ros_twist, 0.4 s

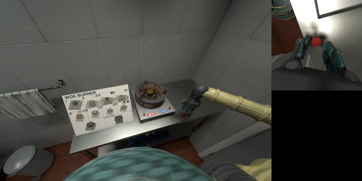R 474 -474 59, 0 0 -100, 91 -41 0, 52. Base. Camera 131 -14 680, 72 -11 -69, -16 -99 0

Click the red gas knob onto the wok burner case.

twist: {linear: {x: -0.002, y: 0.005, z: -0.013}, angular: {x: 0.00, y: 0.00, z: 0.22}}
gripper: {position: 0.052}
cmd_vel: {linear: {x: 0.000, y: 0.000}, angular: {z: 0.000}}
